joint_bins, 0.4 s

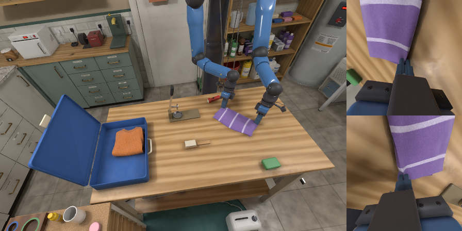R joints -26 2 98 -11 -96 -17, 440 -84 20, 14 -14 -98, 66 -73 20, 3. L joints -11 23 68 11 -77 -128, 611 70 19, 20 -22 -95, -64 71 -30, 4. Torso joints 777. Base. Camera 1167 -462 837, -66 2 -75, 13 99 -8

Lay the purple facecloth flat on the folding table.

141 132 124 152 120 119 4 125 134 119 121 122 132 3 128 128 128 128
